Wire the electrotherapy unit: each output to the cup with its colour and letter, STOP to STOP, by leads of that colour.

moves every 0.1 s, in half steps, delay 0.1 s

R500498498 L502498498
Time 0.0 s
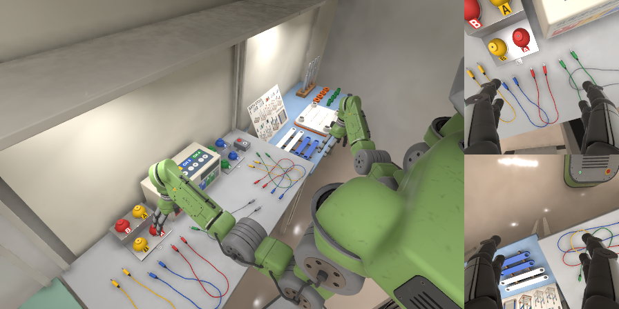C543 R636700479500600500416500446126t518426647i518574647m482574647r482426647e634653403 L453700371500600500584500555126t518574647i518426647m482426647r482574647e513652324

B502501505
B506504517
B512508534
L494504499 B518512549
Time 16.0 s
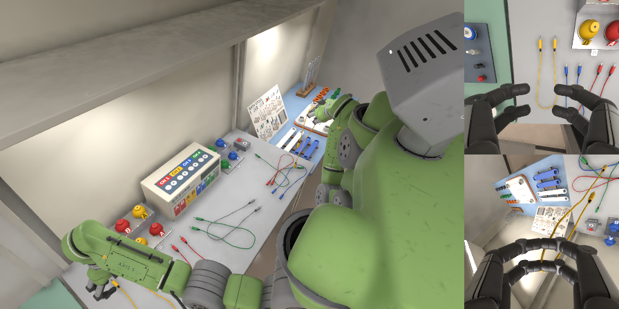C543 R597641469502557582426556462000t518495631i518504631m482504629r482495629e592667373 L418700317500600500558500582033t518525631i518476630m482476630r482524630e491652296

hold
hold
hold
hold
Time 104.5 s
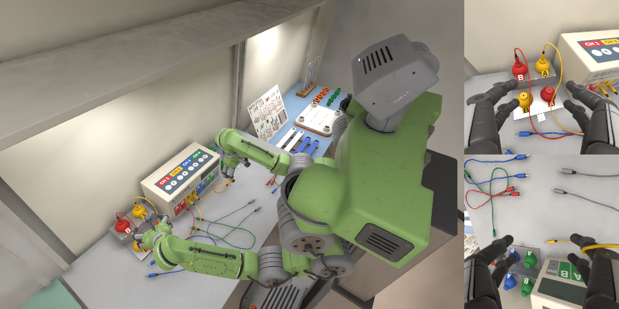C543 R513706444520594527443534425092t519447646i518555646m482553647r482448647e573668409 L429706365449558564577498564077t518547647i518454647m482454647r482547647e537683321

R550496547511500493500i500494501
R543498539505500495500
R531500529i500496500
R518500518502498498500i500497500
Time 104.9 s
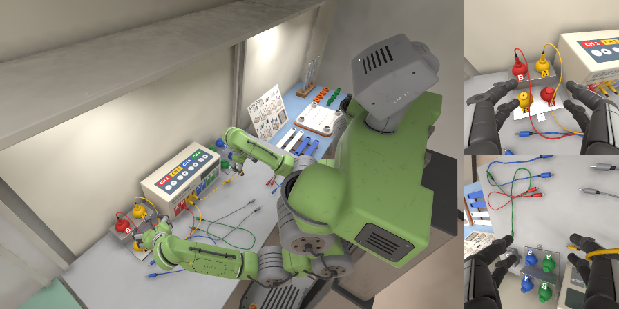C543 R523706454525590535445543428090t519447646i518553646m482553647r482448647e578671409 L429706365449557564577498564077t518547647i518454647m482454647r482547647e537683321

R509500507
R504498502500500500500
R502498500
Ri500500501
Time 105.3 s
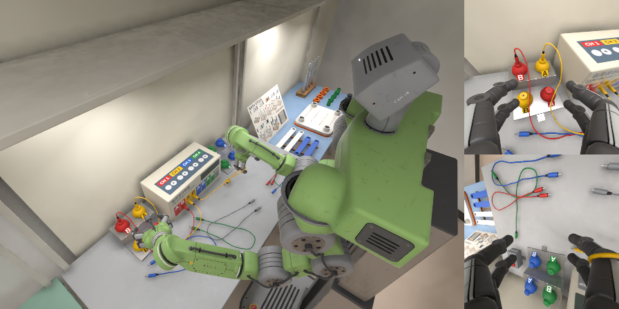C543 R526706457526590536446544428088t519447646i518551646m482553647r482448647e579672409 L429706365449558564577498564077t518547647i518454647m482454647r482547647e537683321

Rt500498500i500502501m500502500r500497500
R502504500493500505500t500492500i500509501m500508500r500492500
R502510500485500510500i500510500r500492500
R504514502480500514500i500510499
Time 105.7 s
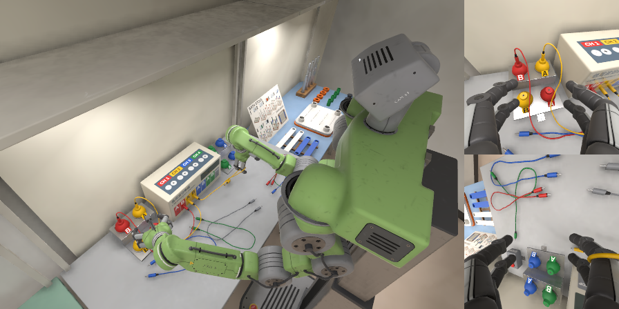C543 R525707457525591534445542428094t519445646i518554647m482555647r482445647e579672410 L429706365449558564577498564077t518547647i518454647m482454647r482547647e537683321

R506514503476500519500i500506499
R507516507472500521500
R507516509471500524500
R509518511469500524500
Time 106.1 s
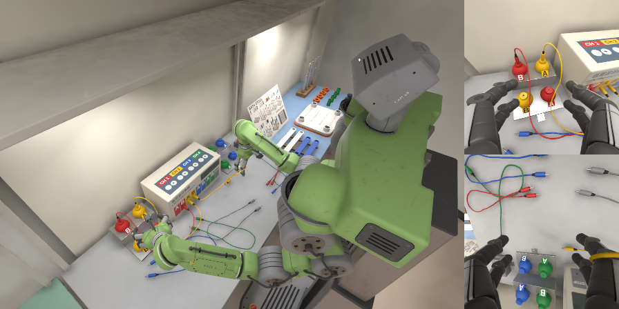C543 R526710457513598517441521422109t519439646i518564646m482560647r482440647e582674412 L429706365449558564577498564077t518547647i518454647m482454647r482547647e537683321

R512516513465500524500i500499500
R514516515465500526500i500498500
R514514515467500526500i500497500
R514514515467500524500i500497500
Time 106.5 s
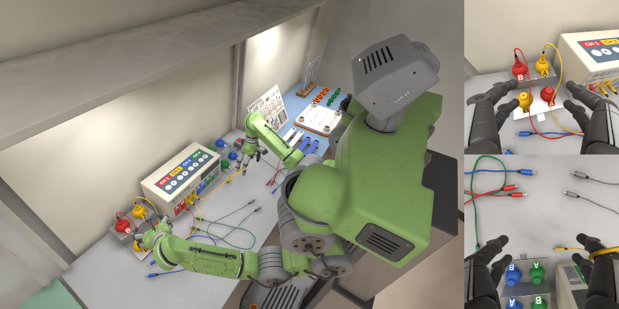C543 R527714459495600492440491421109t519439646i518564646m482561647r482440647e586674415 L429706365449558564577498564077t518547647i518454647m482454647r482547647e537683321

R512510515469500524500
R512508513470500522500i500497501
R509506509474500519500 L502498500
R507506505480500516500
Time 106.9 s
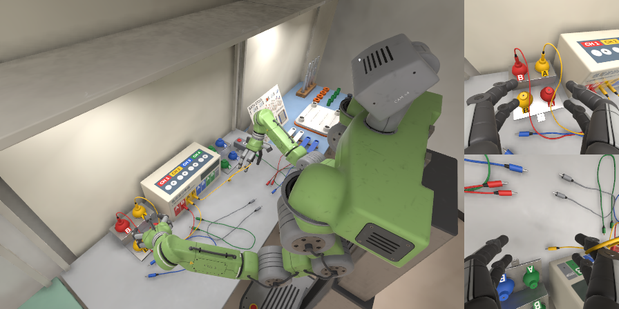C543 R529717462478593469444462426107t519439646i518562646m482561647r482440647e587674420 L429706365449558564577498564077t518547647i518454647m482454647r482547647e537683321

R504504502483500512500
R504500498491500507500
R502498498
hold
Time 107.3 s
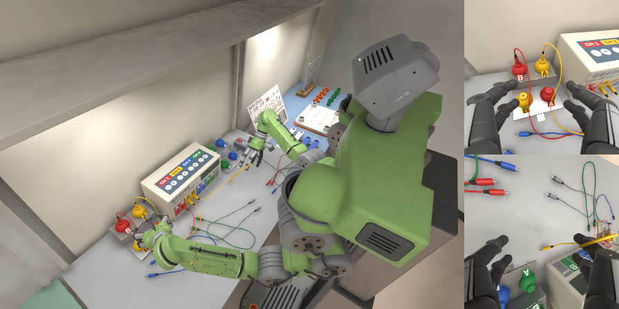C543 R529718462470586458448448432105t519439646i518560647m482561647r482440647e588673423 L429706366449558564577498564077t518547647i518454647m482454647r482547647e537683321

hold
Ri500501499
hold
hold
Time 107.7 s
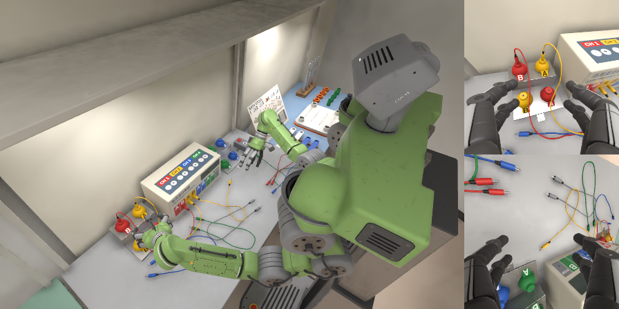C543 R529718462470586458448448432105t519439646i518560647m482561647r482440647e588673423 L429706366449558564577498564077t518547647i518454647m482454647r482547647e537683321

Ri500501500
hold
Rt500504500i500496500m500497500r500503500 L498502498t500497499i500503499m500503498r500497499
Rt500509500i500490500m500491500r500508500 L484516500500502500500t500492493i500508492m500509491r500491492
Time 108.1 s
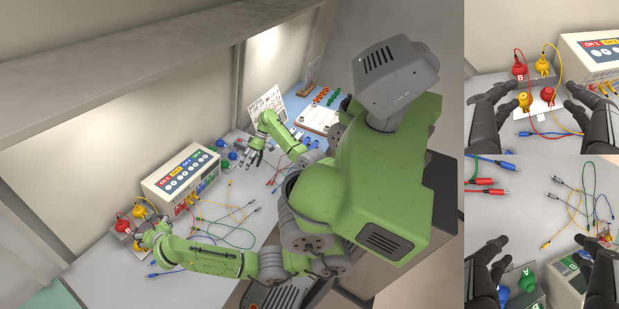C543 R529718462470586458448448432106t519439646i518561646m482561647r482440647e588673423 L429706366449558564577498564077t518546647i518454647m482454647r482547647e537683321

Rt500512500i500487500m500488500r500512500 L474536501496506502500t500489488i500512487m500512486r500488487
Rt500510500i500487500m500488500r500512500 L484560504485516508500t500488485i500512485m500512486r500488485
Ri500487496m500488497r500512498 L509572509472530515500t500490490i500510490m500511491r500489490
Rt500504500i500487490m500488492r500512492 L546562515460546523500t500493495i500509495m500509496r500490495
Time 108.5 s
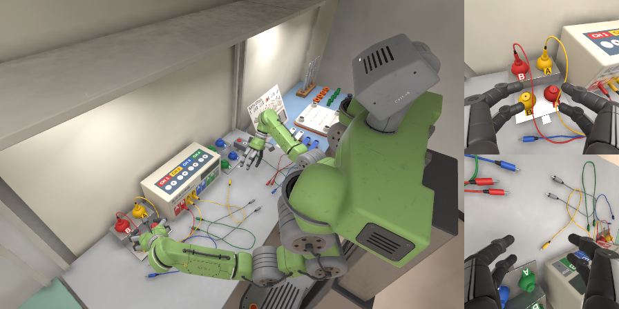C543 R529718462470586458448448432080t519451646i518548646m482548647r482452647e588673423 L426716366453561564583505556049t518533633i518468633m482468633r482533633e532685322

Rt500504500i500487485m500487487r500512487 L573542524457558529500i500503499m500503499r500497499
Rt500506496i500489488m500488487r500512486 L581528543459566529500t500497500i500504500m500503500r500496500
Rt500508492i500489493m500489491r500511491 L578520561461570529500t500498501i500501500m500501500r500499500
Rt500509489i500496498m500491496r500510496 L571514572465572528500t500500502i500511496m500511496r500489496
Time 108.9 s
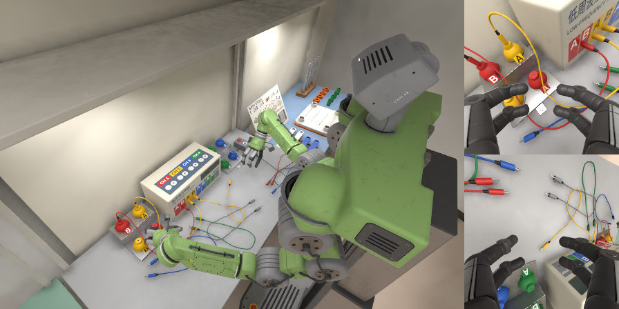C543 R529718462470586458448448432061t519456646i518532633m482534635r482466635e588673423 L438725372464570562593532517039t518528631i518473631m482474631r482527630e537687322

R500500500t500512487i500497499m500498498r500503498 L567510575467574526500t500497499i500502500m500501500r500499500
Rt500511491i500497499m500496499r500504499 L567508573469578526500
Rt500509495 L570504568473578525500
Rt500504501i500499500m500499500r500501500 L579504559474578523500
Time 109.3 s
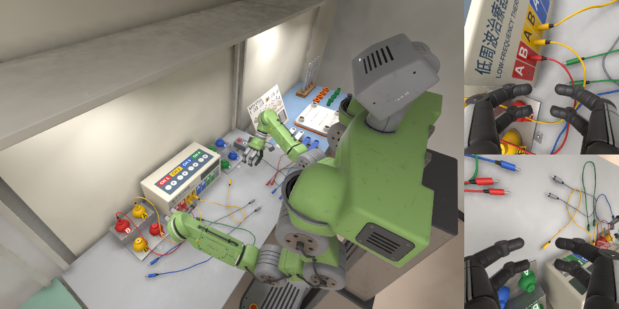C543 R529718462470586458448448432042t519469632i518527631m482527630r482473631e588673423 L453728388481580557577548458031t518525631i518478630m482478630r482522630e536687324

Rt500500503i500490497m500490497r500510497 L586504550476578523500i500499500
Rt500502500i500499500m500499500r500501500 L585504542478578523500
L577504541480580522500
L562502545480580522500
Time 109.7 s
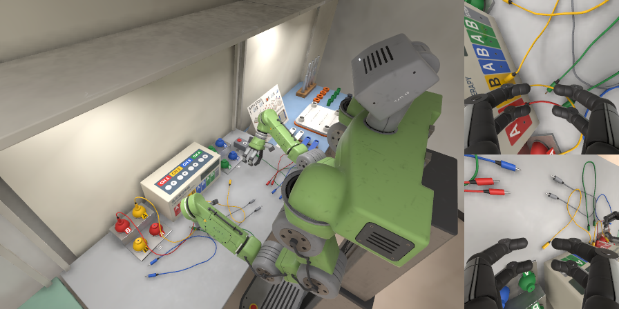C543 R529718462470586458448448432032t519473633i518521629m482520629r482480629e588673423 L472730399497588547530546416032t518524630i518476631m482476631r482524630e536686326

L550502553480580522500e473502541
Re498496502 L545502557482582520500
Rr500499500 L541502562484582520500
L540500564484580520500
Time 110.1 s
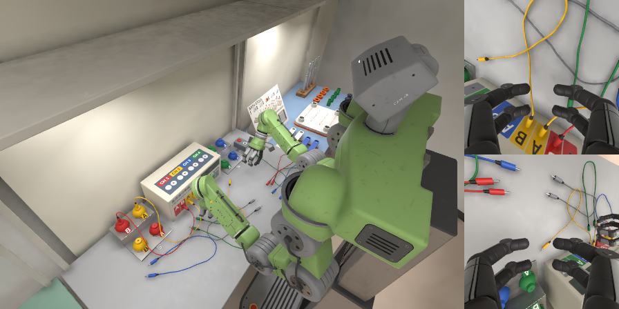C543 R529718462470586458448448432033t519475631i518524630m482524630r482476630e588673423 L484731410505594532469532411032t518524630i518476631m482476631r482524630e532686334

L540500566484580518500
L541498572486582518500
L539500574486580516500
L539500574487574514500
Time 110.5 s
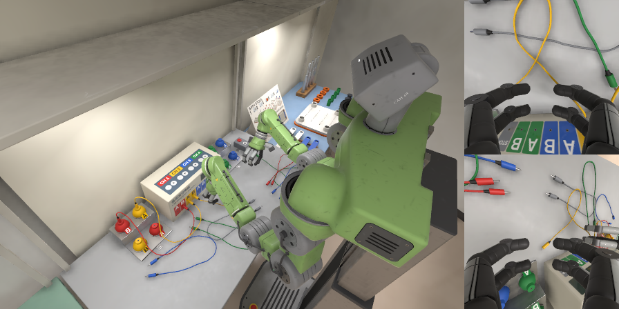C543 R529718462470586458448448432033t519475631i518524630m482524630r482476630e588673423 L493731427506599515415513450032t518524630i518476631m482475631r482524630e527681353

L536500570489566511500
L531502561491554509500
L526506551493544507500
L524514548495538507500
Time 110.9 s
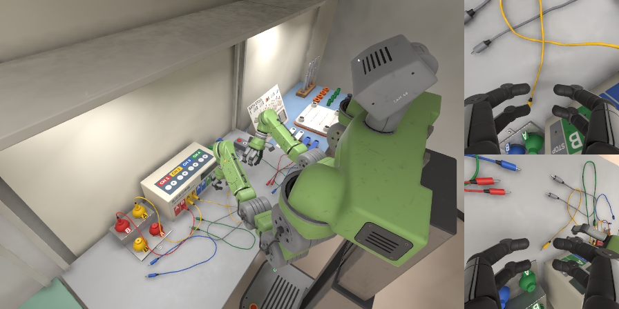C543 R529718462470586458448448432033t519475631i518524630m482524630r482476630e588673423 L500732441503600503400503493032t518524630i518476631m482475631r482524630e526676369

L523522544497532506500
L515526528498520504500
L505526511500510502500
L502520500
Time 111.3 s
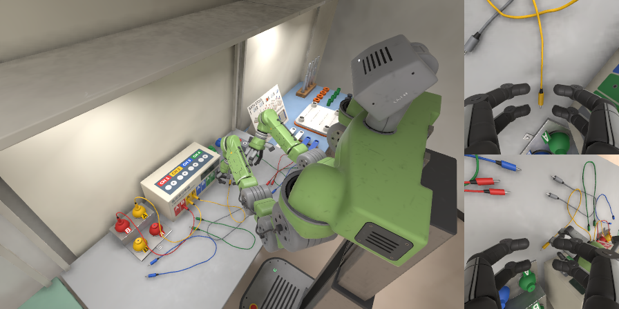C543 R529718462470586458448448432033t519475631i518524630m482524630r482476630e588673423 L504737449500600499401500512032t518524630i518476631m482475631r482524630e527674375

L502512498
L502504498
hold
L500498498500500500500
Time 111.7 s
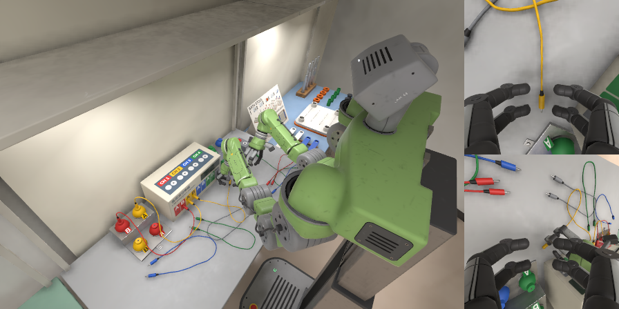C543 R529718462470586458448448432033t519475631i518524630m482524630r482476630e588673423 L504740449500600500401500514032t518524630i518476631m482475631r482524630e527675376

hold
hold
L502500496
hold
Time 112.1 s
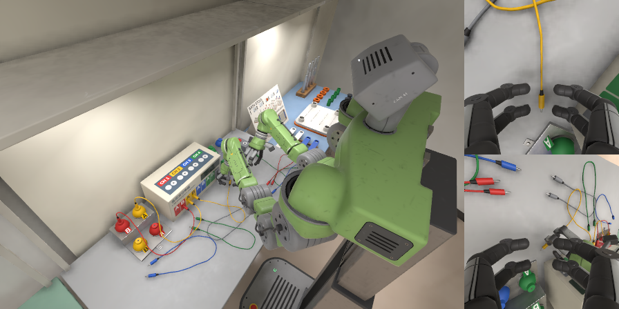C543 R529718462470586458448448432033t519475631i518524630m482524630r482476630e588673423 L504740449500600500401500514032t518524630i518476631m482475631r482524630e527675376

hold
R499498494 L500498496
hold
hold
L500502496i500501500
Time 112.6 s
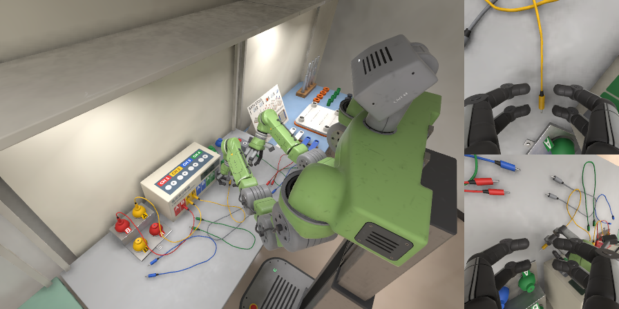C543 R529718462470586458448448432033t519475631i518524630m482524630r482476630e588673423 L504740449500600500401500514032t518524630i518476631m482475631r482524630e527675375

L500520496t500495500i500505500m500505500r500495500
L500538496500498500500
L500538498i500505500m500505500
L500528498t500498500i500505500m500505500r500495500
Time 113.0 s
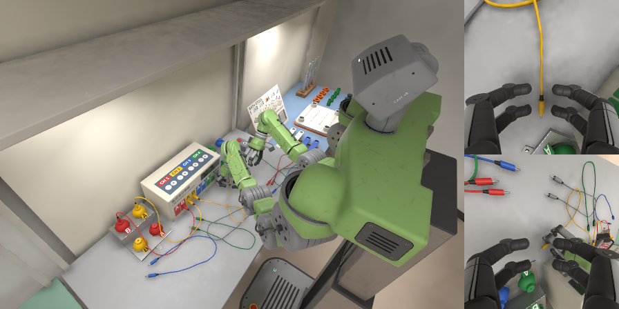C543 R529718462470586458448448432033t519475631i518524630m482524630r482476630e588673423 L504745449500600499401500513025t518521630i518479631m482478631r482522630e527676376

L502514498t500498500i500505500m500505500r500495500
Li500505500
Lt500497501i500504501m500504501r500496501
L499506494500500500500t500497501i500504501m500504501r500496501
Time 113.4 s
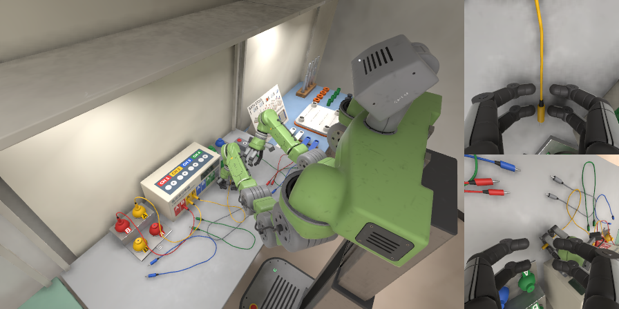C543 R529718462470586458448448432033t519475631i518524630m482524630r482476630e588673423 L504748449500600500401500513016t518518630i518485630m482484630r482516630e527676376

Lt500496501i500504501m500504501r500496501
Lt500496500i500505500m500505500r500495500
Lt500496500i500505500m500500501r500495500
Lt500496500i500505500r500501500
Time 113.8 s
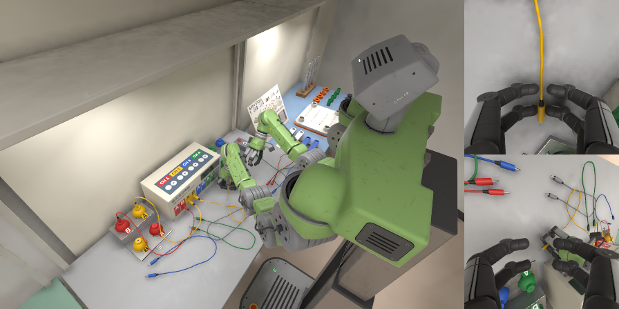C543 R529718462470586458448448432033t519475631i518524630m482524630r482476630e588673423 L504748449500600500401500513007t518513630i518490630m482488631r482512631e527676376

Lt500496500i500505500m500499500r500501500
Lt500496500i500505500
Lt500496500i500505500
hold
